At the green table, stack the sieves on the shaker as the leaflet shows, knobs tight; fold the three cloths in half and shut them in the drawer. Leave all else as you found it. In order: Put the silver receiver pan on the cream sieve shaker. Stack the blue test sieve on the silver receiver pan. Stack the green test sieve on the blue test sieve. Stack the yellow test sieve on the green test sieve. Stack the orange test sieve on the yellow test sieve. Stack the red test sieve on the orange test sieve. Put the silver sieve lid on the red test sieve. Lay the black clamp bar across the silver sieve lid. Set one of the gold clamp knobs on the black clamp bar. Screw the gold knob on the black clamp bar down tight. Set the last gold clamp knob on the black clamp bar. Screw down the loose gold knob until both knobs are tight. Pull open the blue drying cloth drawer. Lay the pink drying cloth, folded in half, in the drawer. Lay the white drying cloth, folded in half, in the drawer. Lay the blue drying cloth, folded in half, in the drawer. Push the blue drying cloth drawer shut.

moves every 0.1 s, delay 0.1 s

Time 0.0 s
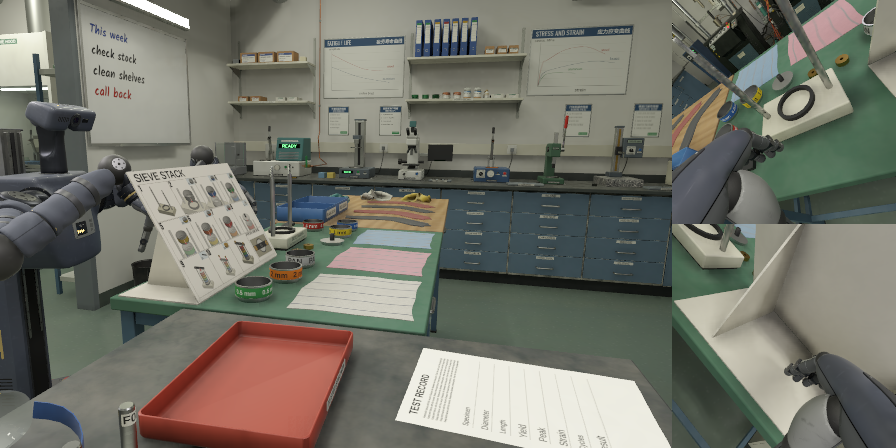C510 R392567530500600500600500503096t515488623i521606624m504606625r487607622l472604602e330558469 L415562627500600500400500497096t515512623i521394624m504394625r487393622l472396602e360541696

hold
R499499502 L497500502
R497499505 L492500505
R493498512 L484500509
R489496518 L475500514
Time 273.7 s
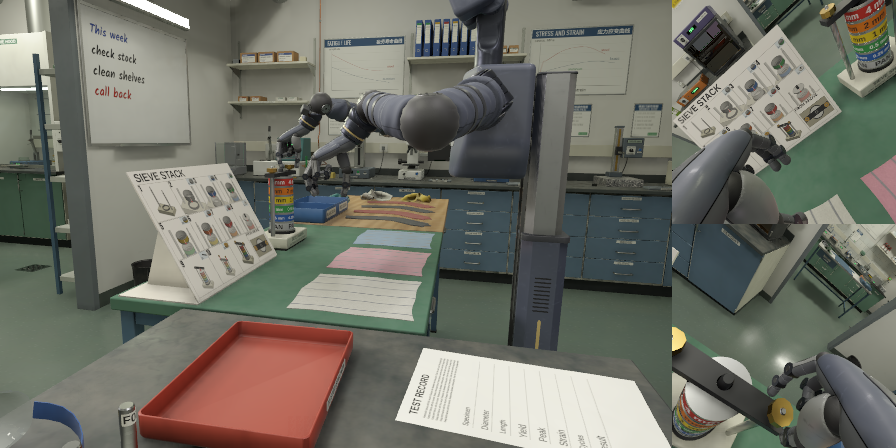C510 R460519631500600499404500527010t496529624i533563625m506545570r490542562l478541556e547484674 L495529524500600500596500474055t515488624i524418626m506418625r490459566l478461559e536492439

Rt511508500
Ri495493498
Rt510506500i494494498
Rt511507499i494494498
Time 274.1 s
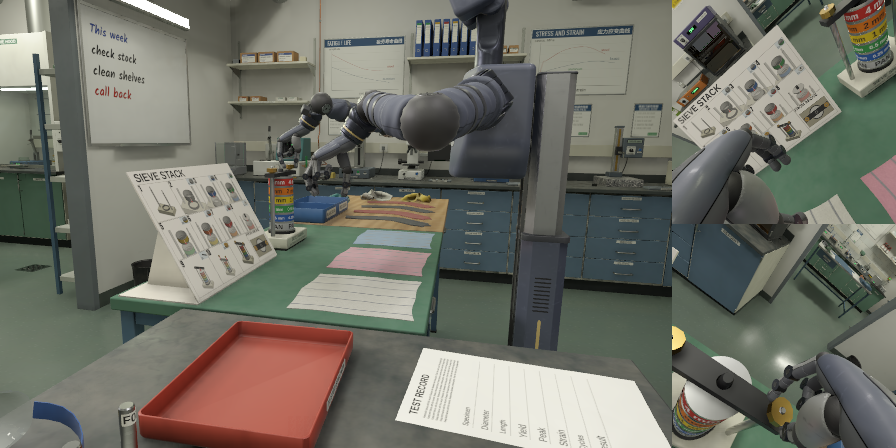C510 R460519631500600499404500527005t500532624i530559625m506545570r490542562l478541556e548484674 L495529524500600500596500474055t515488624i524418626m506418625r490459566l478461559e536492439

Rt512507498i493494497
Rt513508498i493494497
Rt513509497i493493497
Rt512510497i494491497
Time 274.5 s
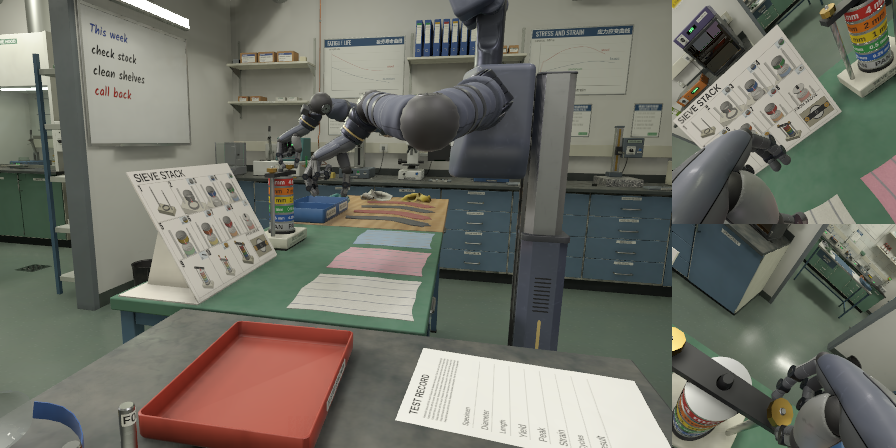C510 R460519631500600499404500527011t505528624i524563626m506545570r490542562l478541556e547484674 L494529524500600500596500474055t515488624i524418626m506418625r490459566l478461559e536492439

Rt510511497i495490497
Rt505500500i496501500
Rt503497500i498503500
Rt501496500i499505500
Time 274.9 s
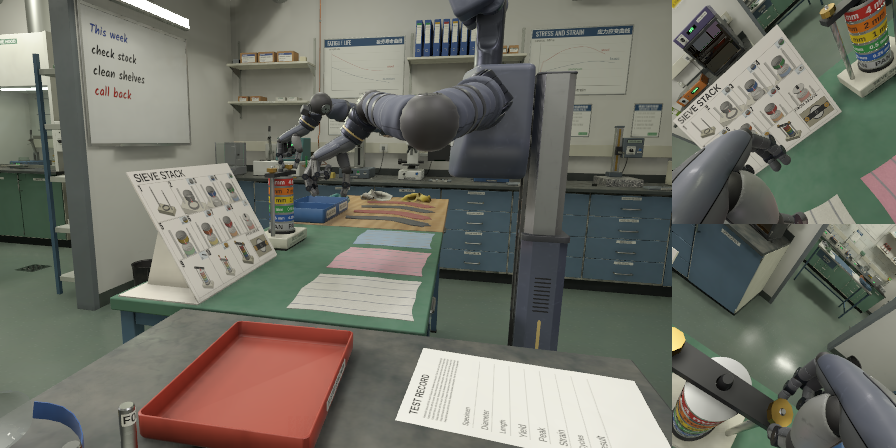C510 R460519631500600499404500527015t513525624i515567626m506545570r490542562l478541556e547484674 L494529524500600500596500474055t515488624i524418626m506418625r490459566l478461559e536492439

Rt498497499i503503499
Rt491499500i509500500
Rt485504500i514496500
Rt484508500i514492500
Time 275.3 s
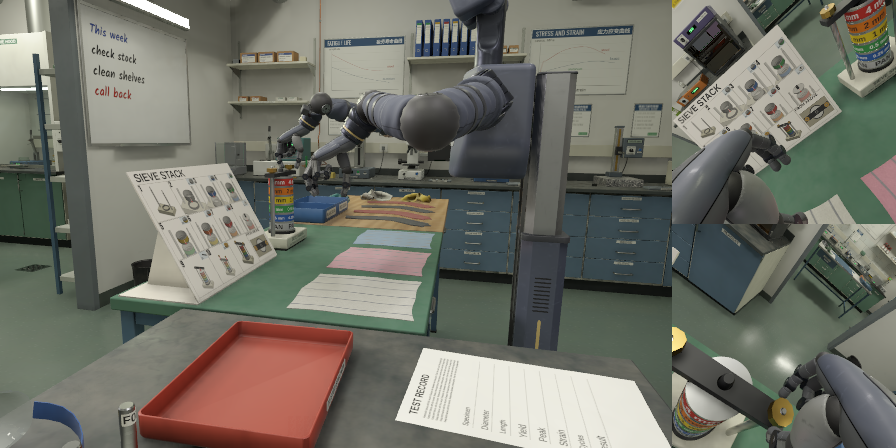C510 R460519631500600499404500527021t511522624i519571625m506545570r490542562l478541556e547484674 L495529524500600500596500474055t515488624i524418626m506418625r490459566l478461559e536492439

R500500500t491509500i509492500
Rt500510499i501491499
Rt507512499i495489498
Rt509512499i493489497
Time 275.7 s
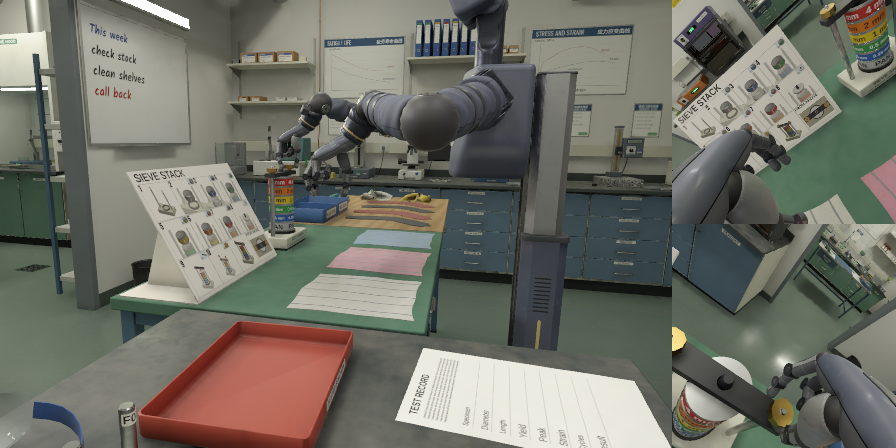C510 R460519631500600499404500527007t497531624i532561625m506545570r490542562l478541556e547484674 L495529524500600500596500474055t515488624i524418626m506418625r490459566l478461559e536492439

Rt510508500i495493498
Rt510507500i495494498
Rt511507499i494494497
Rt512507498i494494497
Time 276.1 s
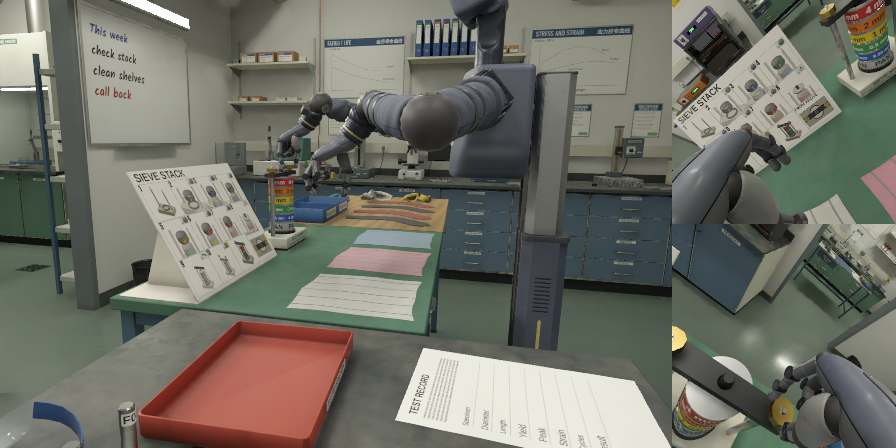C510 R460519631500600499404500527006t500531624i529559625m506545570r490542562l478541556e547484674 L495529524500600500596500474055t515488624i524418626m506418625r490459566l478461559e536492439

Rt513508498i493494497
Rt513509497i493493497
Rt512510497i493492497
Rt510511497i494491497
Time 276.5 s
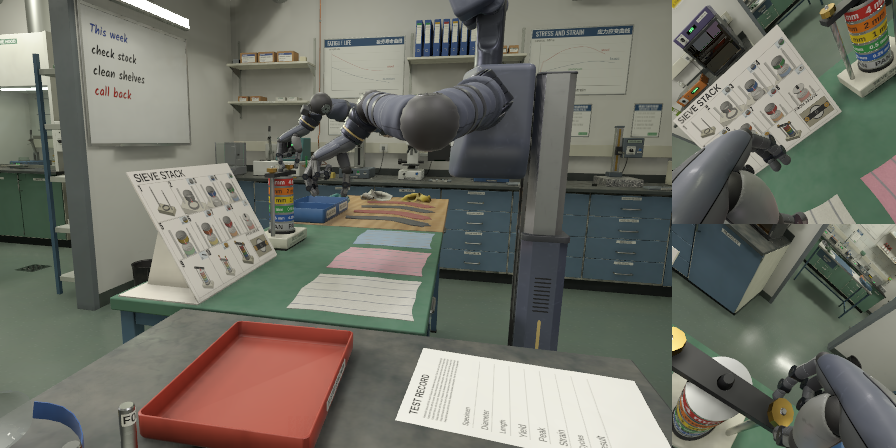C510 R460519631500600499404500527013t507527625i522564626m506545570r490542562l478541556e547484674 L495529524500600500596500474055t515488624i524418626m506418625r490459566l478461559e536492439

Rt508512497
Rt503499500i498502500
Rt501496499i499505500
Rt499496499i501505500
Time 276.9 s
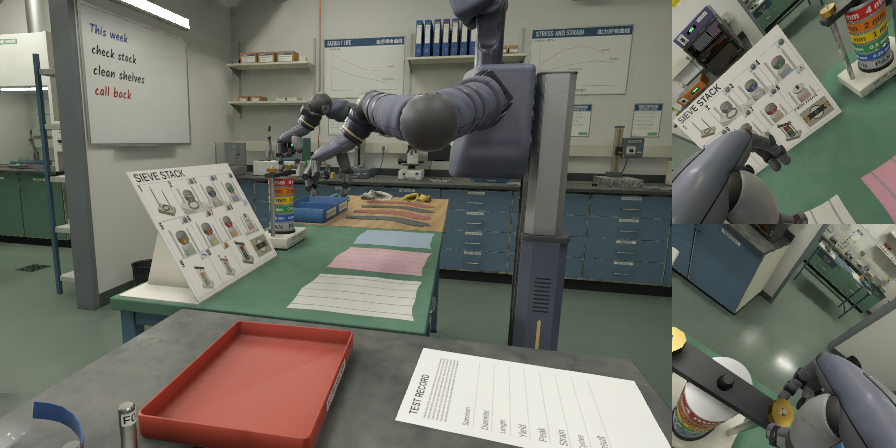C510 R460519631500600499404500527016t515525624i515567625m506545570r490542562l478541556e547484674 L494529524500600500596500474055t515488624i524418626m506418625r490459566l478461559e536492439

Rt493498500i506502500
Rt487502500i513498500
Rt483507500i515493500
Rt488509500i512491500
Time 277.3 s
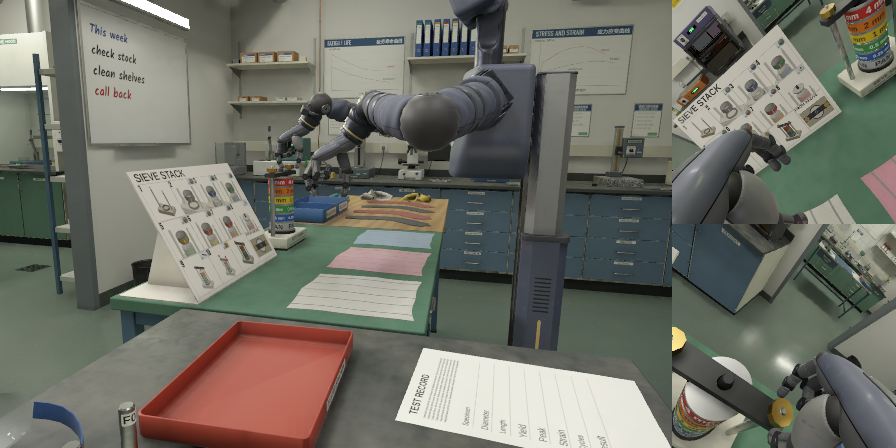C510 R460519631500600499404500527021t508522624i522570626m506545570r490542562l478541556e547484674 L495529524500600500596500474055t515488624i524418626m506418625r490459566l478461559e536492439

Rt496510500i504491499
Rt505511500i497490498
Rt509512499i493489497
Rt510508500
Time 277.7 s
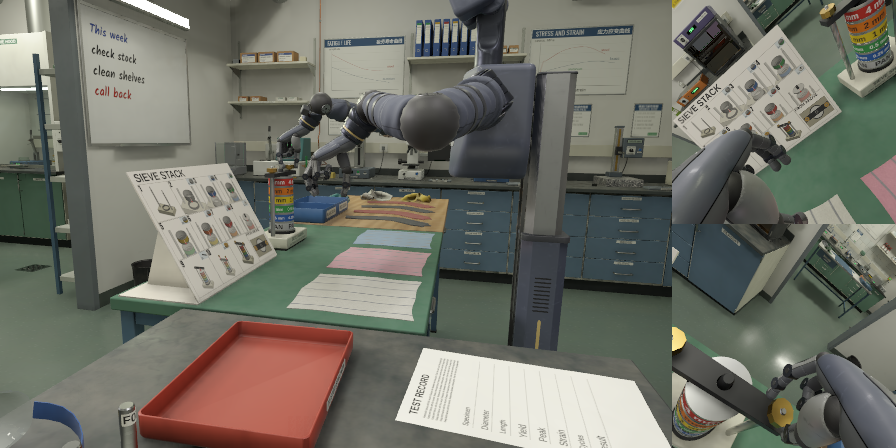C510 R460519631500600499404500527005t498531624i531559625m506545570r490542562l478541556e547484674 L495529524500600500596500474055t515488624i524418626m506418625r490459566l478461559e536492439

Rt510507499i495494498
Rt510506499i494494498
Rt511507498i493494497
Rt512507498i493494497
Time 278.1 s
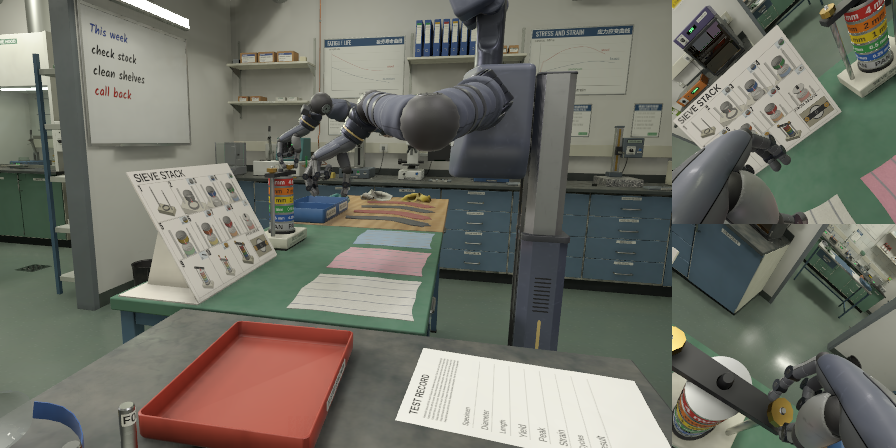C510 R460519631500600499404500527007t500531624i528560625m506545570r490542562l478541556e547484674 L495529524500600500596500474055t515488624i524418626m506418625r490459566l478461559e536492439

Rt513508498i493494497
Rt513510497i494493497
Rt511511497i494491497
Rt510512497i496490497
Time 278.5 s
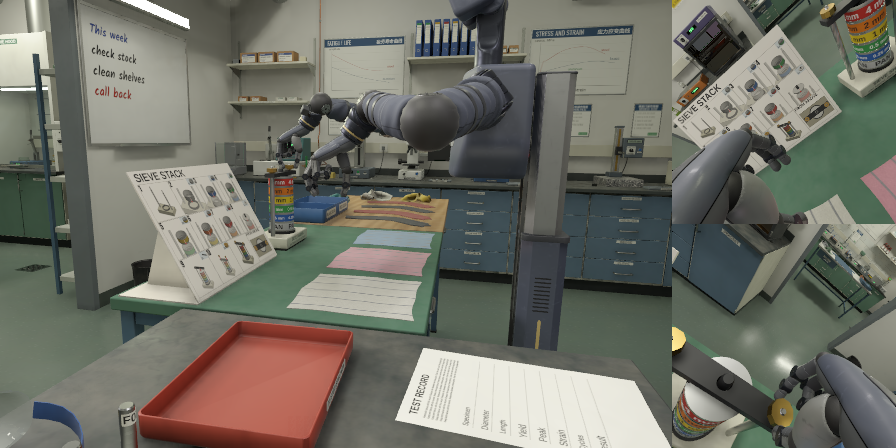C510 R460519631500600499404500527013t508526624i521565625m506545570r490542562l478541556e547484674 L494529524500600500596500474055t515488624i524418626m506418625r490459566l478461559e536492439

Rt504500500i496501500
Rt502497500i499504500
Rt501496500i500505500
Rt497497500i504503500
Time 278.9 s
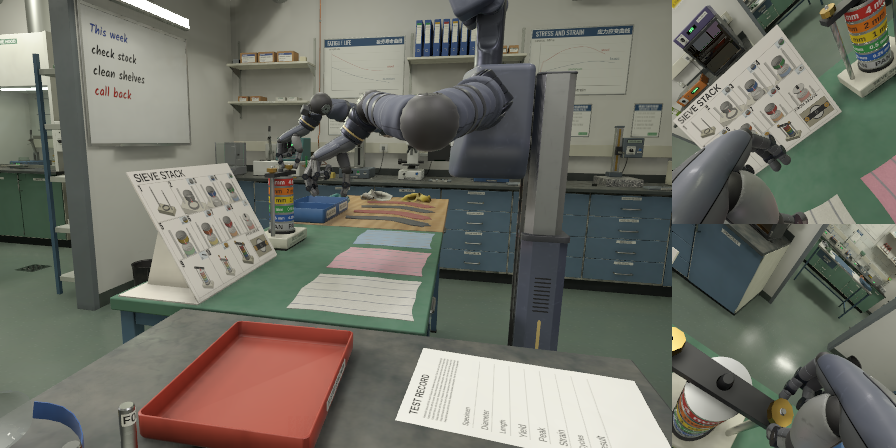C510 R460519631500600499404500527017t514524624i515568626m506545570r490542562l478541556e547484674 L494529524500600500596500474055t515488624i524418626m506418625r490459566l478461559e536492439

Rt490500500i510499500
Rt484505500i514495500
Rt485508500i514492500
Rt492509499i507492499
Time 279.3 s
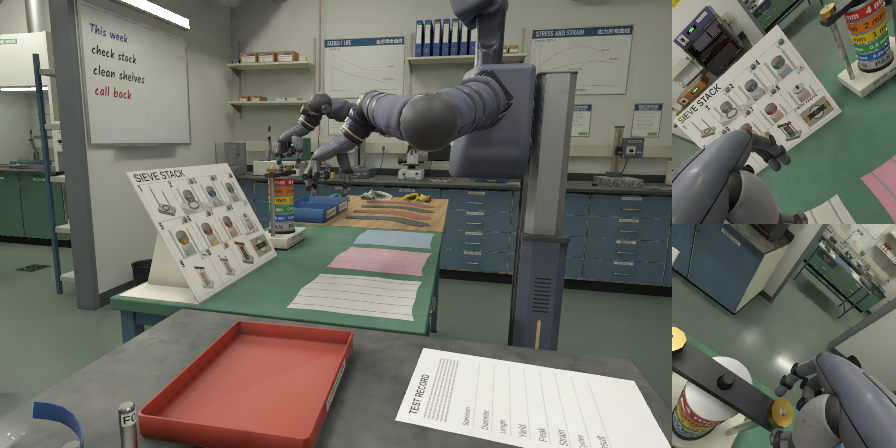C510 R460519631500600499404500527019t505523625i525569626m506545570r490542562l478541556e547484674 L494529524500600500596500474055t515488624i524418626m506418625r490459566l478461559e536492439

Rt502510499i500490498
Rt508512499i494488498
Rt509511499i493489498
Rt510507500i495493498
